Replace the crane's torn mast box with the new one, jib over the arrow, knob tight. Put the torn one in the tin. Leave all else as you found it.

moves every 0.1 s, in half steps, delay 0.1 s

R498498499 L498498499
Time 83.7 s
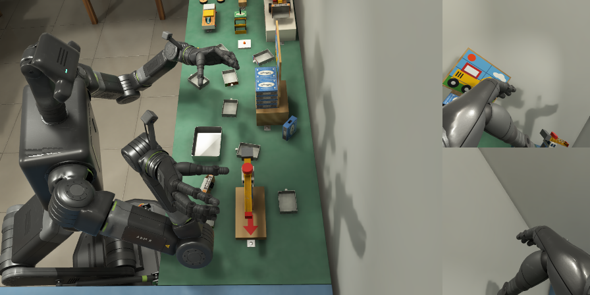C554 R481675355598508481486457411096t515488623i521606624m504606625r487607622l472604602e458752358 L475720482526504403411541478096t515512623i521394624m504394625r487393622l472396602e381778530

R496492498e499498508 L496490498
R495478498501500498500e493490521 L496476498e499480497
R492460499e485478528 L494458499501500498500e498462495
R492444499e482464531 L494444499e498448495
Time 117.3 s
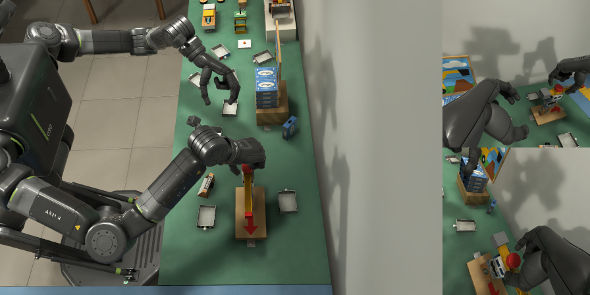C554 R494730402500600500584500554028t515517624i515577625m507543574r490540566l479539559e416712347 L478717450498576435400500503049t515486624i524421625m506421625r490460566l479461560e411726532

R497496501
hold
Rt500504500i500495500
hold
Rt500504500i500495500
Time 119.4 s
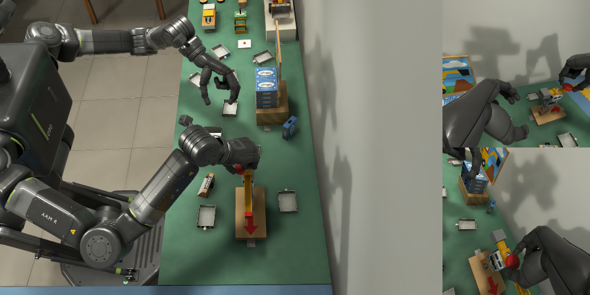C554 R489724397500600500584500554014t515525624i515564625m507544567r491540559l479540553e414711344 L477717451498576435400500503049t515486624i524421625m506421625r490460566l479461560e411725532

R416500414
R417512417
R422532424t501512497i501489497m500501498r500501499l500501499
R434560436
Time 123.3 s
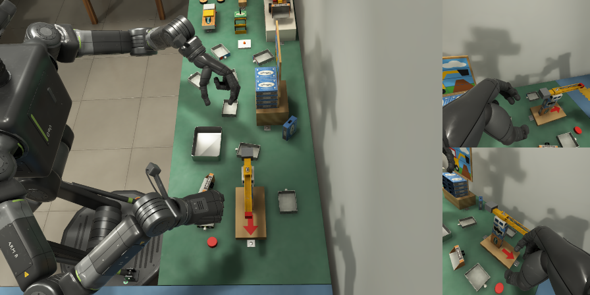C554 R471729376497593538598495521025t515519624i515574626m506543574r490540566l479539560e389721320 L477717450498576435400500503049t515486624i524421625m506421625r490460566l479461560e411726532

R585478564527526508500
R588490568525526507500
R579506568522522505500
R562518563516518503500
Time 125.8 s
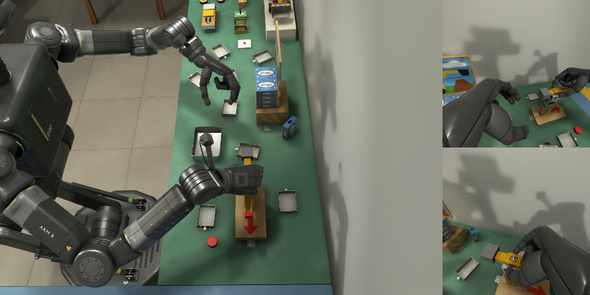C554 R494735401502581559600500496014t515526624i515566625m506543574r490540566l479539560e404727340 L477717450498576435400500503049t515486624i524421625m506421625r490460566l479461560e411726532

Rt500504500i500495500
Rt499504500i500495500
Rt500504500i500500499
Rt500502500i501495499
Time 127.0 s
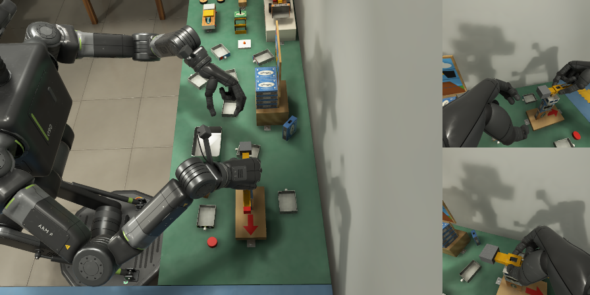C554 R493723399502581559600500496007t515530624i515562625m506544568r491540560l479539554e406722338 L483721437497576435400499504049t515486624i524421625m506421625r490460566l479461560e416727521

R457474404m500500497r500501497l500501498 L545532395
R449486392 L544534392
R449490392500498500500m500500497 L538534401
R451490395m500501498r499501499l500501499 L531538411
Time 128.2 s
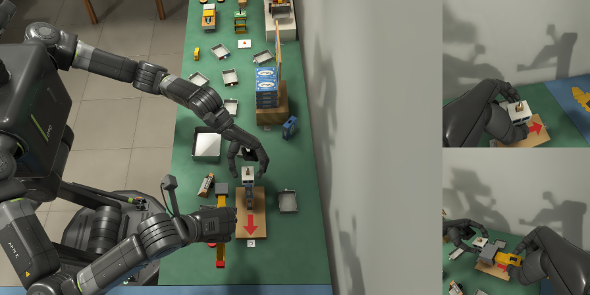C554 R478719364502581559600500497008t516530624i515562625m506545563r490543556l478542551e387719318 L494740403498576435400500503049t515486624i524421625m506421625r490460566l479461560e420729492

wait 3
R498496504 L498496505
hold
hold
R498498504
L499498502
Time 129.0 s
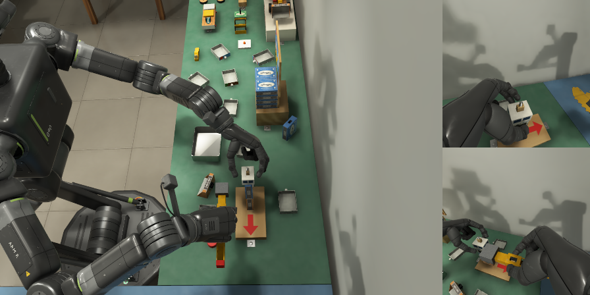C554 R478719364502581559600500497008t516530624i515562625m506545563r490543556l478542551e387719318 L494740403498576435400500503049t515486624i524421625m506421625r490460566l479461560e420729492

hold
Lt500495500i500505500m500505500
hold
Lt500495500i500505500m500505500
Lt500496500i500504500m500505500
Li500504500m500505500
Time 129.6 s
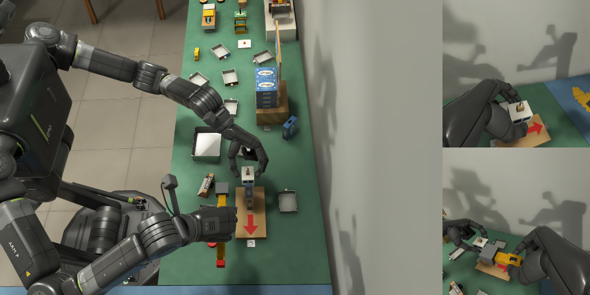C554 R478719364502581559600500497008t516530624i515562625m506545563r490543556l478542551e387719318 L494740403498576435400500503040t515481624i524426625m506426625r490460566l479461560e420729492

Lt500497500i500504500m500505500
Lt500497500i500504500m501500500
Lt500496500i500499500m500499500
hold
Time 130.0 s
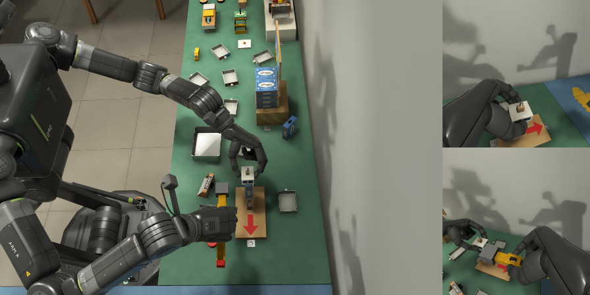C554 R478719364502581559600500497008t516530624i515562625m506545563r490543556l478542551e387719318 L494740403498576435400500503032t515477624i524430625m506430625r490460566l479461560e420729492

Lt500499500i500502500m500502500
Lt500496499i499506499m500505499r500500498l500500498
Lt500492498i499508499m500507498r500500497l500500497
L497488503t500490498r500500497
L497472503i500507499m500506498r500500497l501500497e510484502
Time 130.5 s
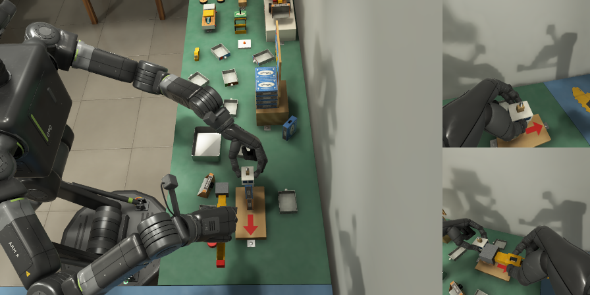C554 R478719364502581559600500497008t516530624i515562625m506545563r490543556l478542551e387719318 L494740403498576435400500503030t515475624i523431625m506430625r490460564l479461558e420729492

L497448503t501490498r500500497
L497428501r500500497l501499498
L491418509r500500497l500500498
L484420526
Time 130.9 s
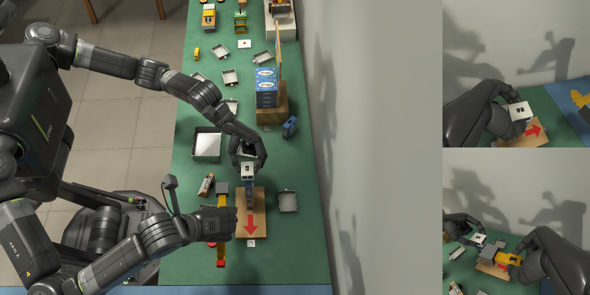C554 R478719365502581559600500497008t516530624i515562625m506545563r490543556l478542551e387719318 L494730403498576435400500503029t515475624i524431626m507431625r490460560l479460555e423723492

L469440554r500499497l500500498
L455470587
L445504605e472534597
L443530608r499499499l500499499e458542604
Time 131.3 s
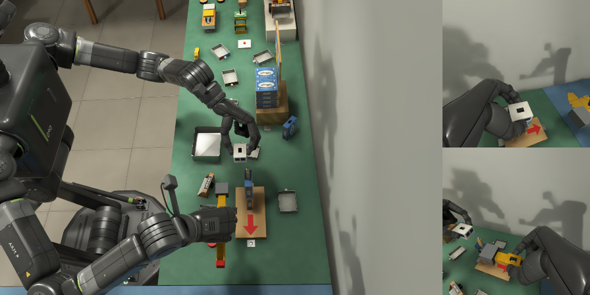C554 R478719364502581559600500497008t516530624i515562625m506545563r490543556l478542551e387719318 L489720412498576435400500503029t515475624i524431626m507431625r491459558l479460553e423723500

L450558592
L464588567
L477612538r500499499l500499499
L489624519
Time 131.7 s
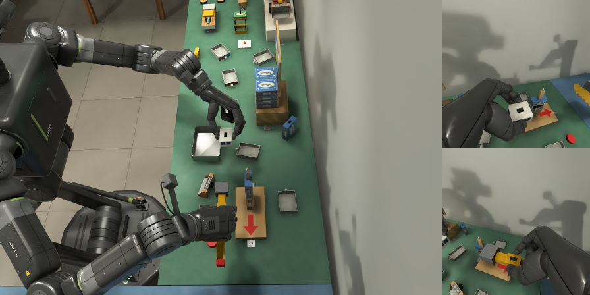C554 R478719365502581559600500497008t516530624i515562625m506545563r490543556l478542551e387719318 L480730429498576434400500503029t515475624i524431626m507431625r490459557l479459552e414732517

L494626508
L498628505
L498620505e462538501
L498614504e469532497
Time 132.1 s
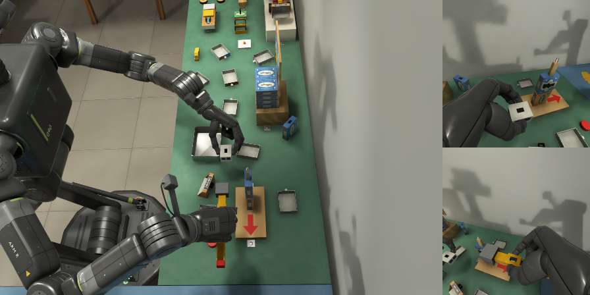C554 R478719364502581559600500497008t516530624i515562625m506545563r490543556l478542551e387719318 L479754431497576435400500504029t515475624i524431626m507431625r490458556l478459551e404743520

L498596504e476526496
L497572503
L498550504
L499538502t502490498i499506498m499505499r500499500
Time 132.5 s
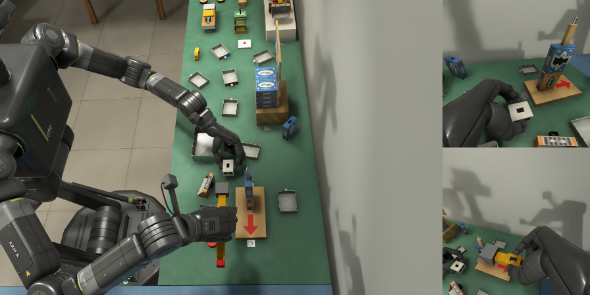C554 R478719364502581559600500497008t516530624i515562625m506545563r490543556l478542551e387719318 L479774432497576435400500504029t515475624i524431626m507431625r490458556l478459551e399748519

L499524502
L497512501
hold
hold
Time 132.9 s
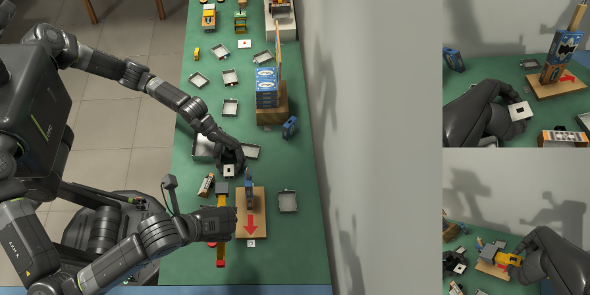C554 R478719364502581559600500497008t516530624i515562625m506545563r490543556l478542551e387719318 L479780432498576435400500504029t516475624i524431625m506431625r490457556l478459551e398749518

hold
L499496502t501495499i499503499m500502499
L499494502t499500500i500501500m500501500
Lt500501500i500499500m500499500
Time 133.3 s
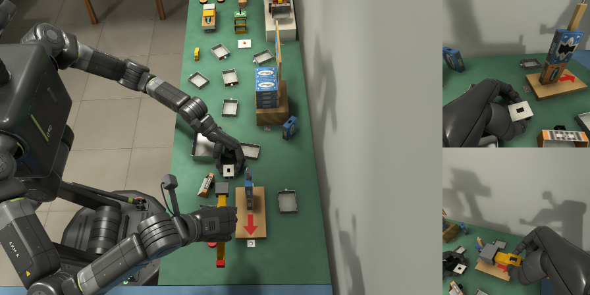C554 R478719364502581559600500497008t516530624i515562625m506545563r490543556l478542551e387719318 L479779432498576435400500503031t516477624i524431625m506431625r490457556l478459551e398749518

L499494502t500501500i500498500m500498500
Lt500501500i500497500m500497500
L497494501t500502500i500497500m500497500
L497488501t500506500i500495500m500494500r500502503l500500502
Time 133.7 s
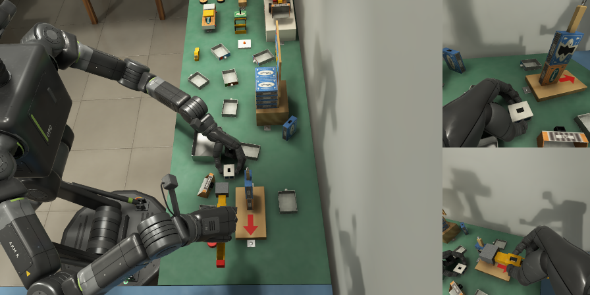C554 R478719364502581559600500497008t516530624i515562625m506545563r490543556l478542551e387719318 L479779432498576435400500503035t516478624i524428625m506428625r490457556l478459551e398749518

L499476502i500495500r500503504l500501503
L502454501r500502506l501502506
L503432497t499501500
L509408491l500500503
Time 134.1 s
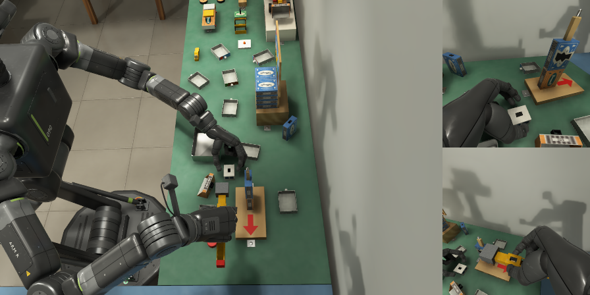C554 R478719365502581559600500497008t516530624i515562625m506545563r490543556l478542551e387719318 L479774432498576435400500503045t516483624i524423625m506423625r490460562l479460556e399748519

L512396483r500500502l500500502
L518390475r500500502l500500502e550458481
L524392471r500500502
L533394464r500500502
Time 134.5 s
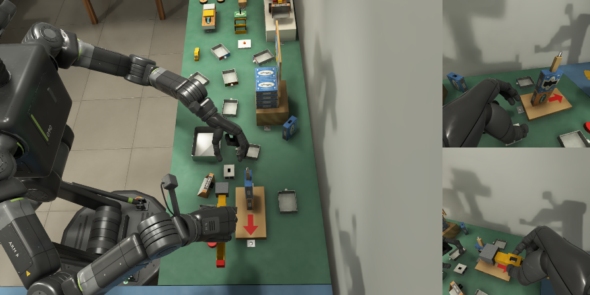C554 R478719364502581559600500497008t516530624i515562625m506545563r490543556l478542551e387719318 L482754428498576435400500503045t515483624i524423625m506423625r490460564l478461559e406743517

L540406454
L548434441
L551468431
L536506433
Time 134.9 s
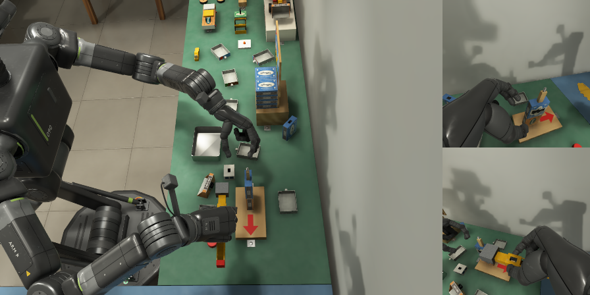C554 R478719364502581559600500497008t516530624i515562625m506545563r490543556l478542551e387719318 L491739418497576435400499504045t515483624i524423625m506423625r490460566l478460559e416733507

L520530445
L503544458
L499544462
L496538470
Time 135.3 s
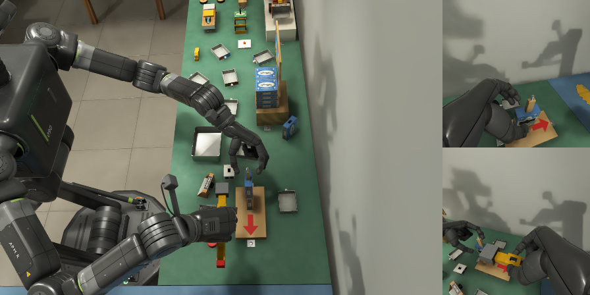C554 R478719364502581559600500497008t516530624i515562625m506545563r490543556l478542551e387719318 L495745407497576435400499504045t515483624i524423625m506423625r490460566l478460559e419731496

L497528477
L496514489
hold
hold
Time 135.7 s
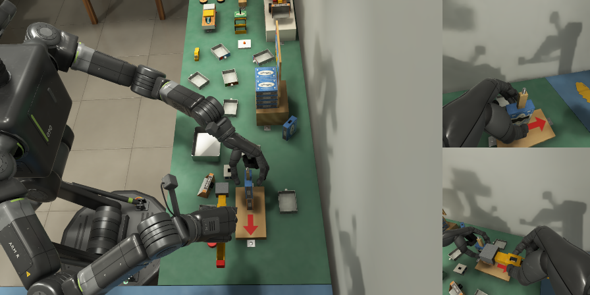C554 R478719364502581559600500497008t516530624i515562625m506545563r490543556l478542551e387719318 L494750403497576435400500503045t515483624i524423625m506423625r490460566l478460559e418733491

hold
hold
Lt500495500i500505500m500505500
hold
Lt500495500i500505500m500505500
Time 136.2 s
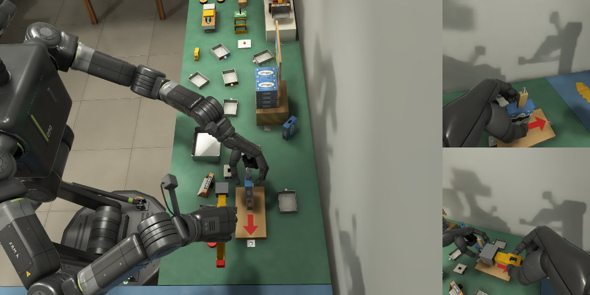C554 R478719364502581559600500497008t516530624i515562625m506545563r490543556l478542551e387719318 L494750403498576435400500503040t515481624i524426625m506426625r490460566l478460559e418733492

L499496502t500496500i500504500m500505500
Lt500496500i500504500m500505500
Lt500496500i500504500m500505500
Lt500496500i500504500m500505500
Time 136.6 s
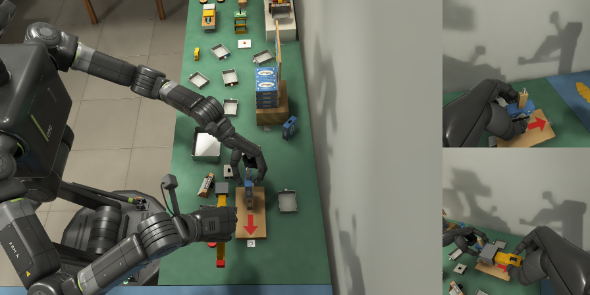C554 R478719364502581559600500497008t516530624i515562625m506545563r490543556l478542551e387719318 L494750403498576435400500503029t515476625i524431625m506432625r490460566l478460559e418733491

Lt500495500i500504500m500505500
Lt500495500i500504500m500505500
Lt500495500i500504500m500505500
Lt500495500i500505500m500500499
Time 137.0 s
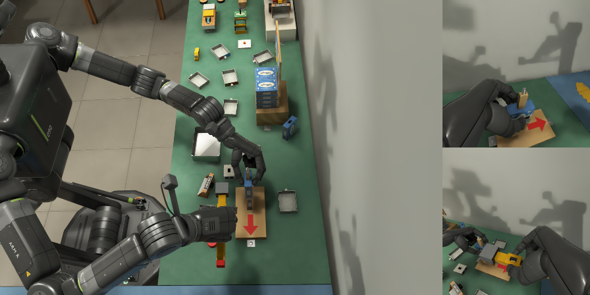C554 R478719364502581559600500497008t516530624i515562625m506545563r490543556l478542551e387719318 L495750403498576435400500503019t515470625i524436625m506437626r490460566l478460559e418733491

Lt500500499i500505500m500500499
Lt500496499i500501500m500504499
Lt500492498i499502499m500507499r500500498l501500499
Lt501490497i499503498m500507498r500500497l501500497
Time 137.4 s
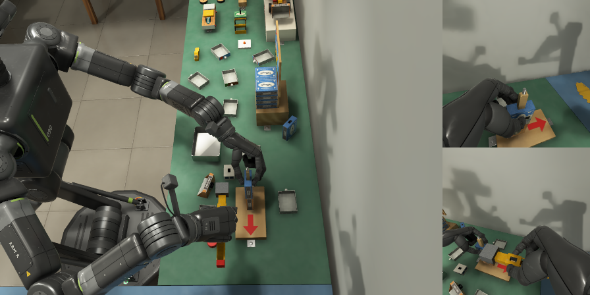C554 R478719364502581559600500497008t516530624i515562625m506545563r490543556l478542551e387719318 L495749403498576435400500503017t515470624i524438626m506438626r490460566l478460559e418733491

Lr500500497
L497490501t501491498i499504499r500500497l500500498
L497476501r500500497l500500498
L497454501r500500497l500500498e514478502
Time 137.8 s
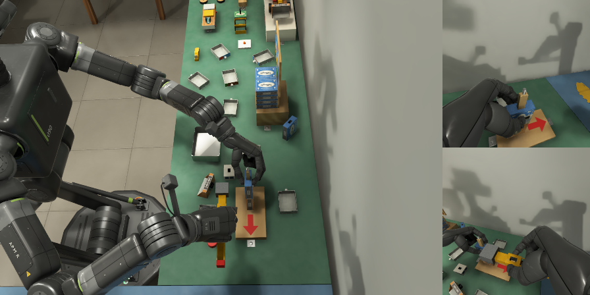C554 R478719364502581559600500497008t516530624i515562625m506545563r490543556l478542551e387719318 L495749403498576435400500503016t515469624i524438625m507438626r490460562l479460556e418733491

L497434503
L497420503r500499497l500499498
L497414501
L497414501
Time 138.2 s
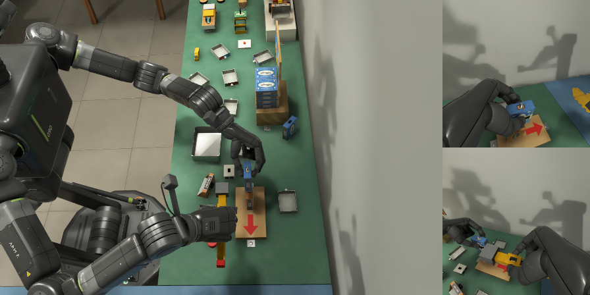C554 R478719364502581559600500497008t516530624i515562625m506545563r490543556l478542551e387719318 L494737403498576435400500503015t515469625i523438625m507438626r490459559l479460553e421728492

L497414501r499499498l500499498
L497412503
L497414503
L492414514500496500500r500498499
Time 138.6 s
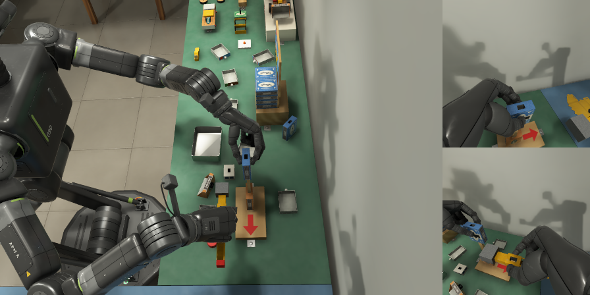C554 R478719364502581559600500497008t516530624i515562625m506545563r490543556l478542551e387719318 L494721403498576435400500503016t515469625i523438625m507438626r490459556l478458551e424721491

L482420531500492500500e513464519
L466440557500488500500
L452476584500488500500
L443512597500488500500
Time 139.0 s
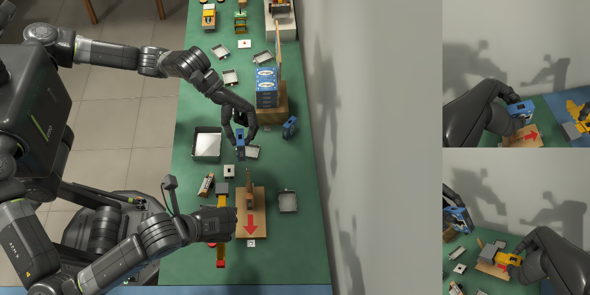C554 R478719364502581559600500497008t516530624i515562625m506545563r490543556l478542551e387719318 L490707410502576435400500498016t516469625i523438625m507438626r490457556l478458551e427715494

L441534603500490500500
L442546597500492500500
L443554593499492502500
L447560590499494502500
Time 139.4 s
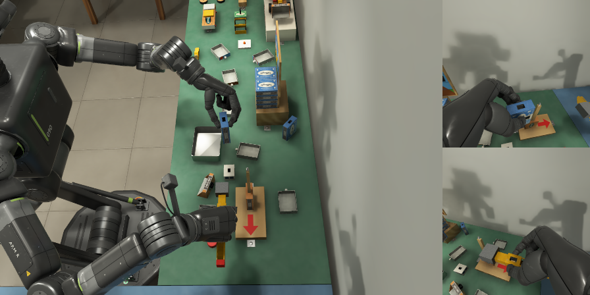C554 R478719365502581559600500497008t516530624i515562625m506545563r490543556l478542551e387719318 L480714428507576435400501491016t516469625i523438625m507439626r490457556l478458551e421724510

L447564590499494502500e432546590
L448570588500494500500
L449574585500492500500
L454580578500492500500
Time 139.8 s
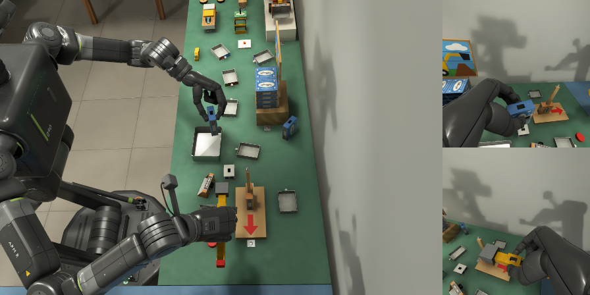C554 R478719365502581559600500497008t516530624i515562625m506545563r490543556l478542551e387719318 L469728447510575435401500485015t516469625i523438625m507439626r490457556l478458551e404736531

L458584571502490501500t499491497i500503499m499505498
L463590558502490501500
L472594542500492500500
L484586526500494500500
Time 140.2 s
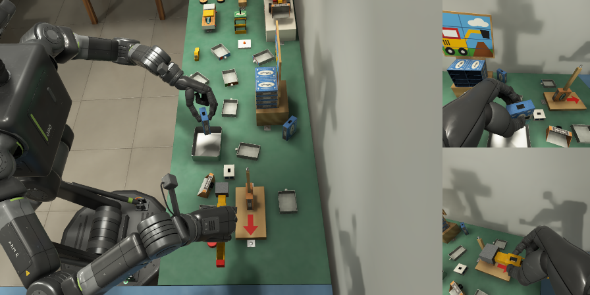C554 R478719365502581559600500497008t516530624i515562625m506545563r490543556l478542551e387719318 L463743458514576436402500479015t515469624i524438625m506438626r490457556l478458551e391741540

L492566512500496500500
L497542503
hold
L500504500
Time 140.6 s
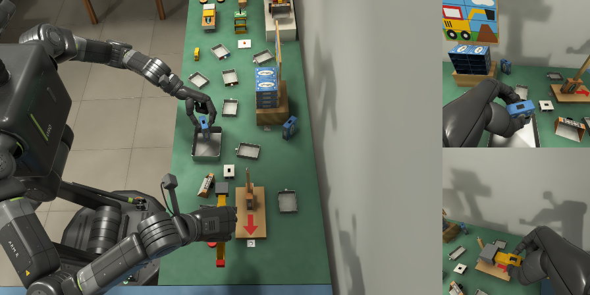C554 R478719365502581559600500497008t516530624i515562625m506545563r490543556l478542551e387719318 L461755460515576436403500477015t515469624i524438625m506438626r490457556l478458551e381745542

hold
hold
hold
L497498501
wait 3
L497514503e496500505
L496530505e487504505
